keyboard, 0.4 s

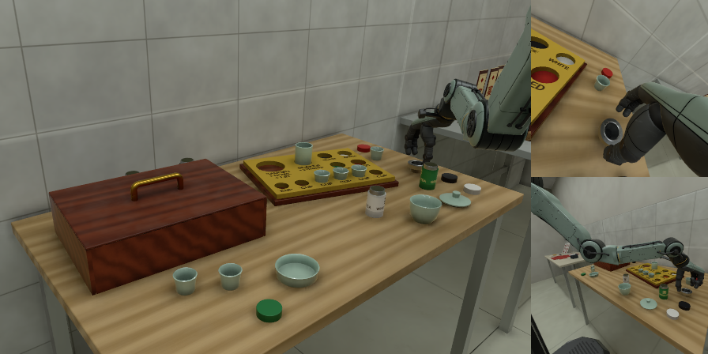R 501 501 1369, 0 100 2, -16 -3 99, 76, tips 19 9 149, 31 103 150, 8 104 150, -14 48 80. Base. Camera 555, 1 40 92, 100 -3 0

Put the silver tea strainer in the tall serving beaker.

> a1 f12 s1 x10 thumb 1 6 0 index 0 -6 0 middle 0 -5 0
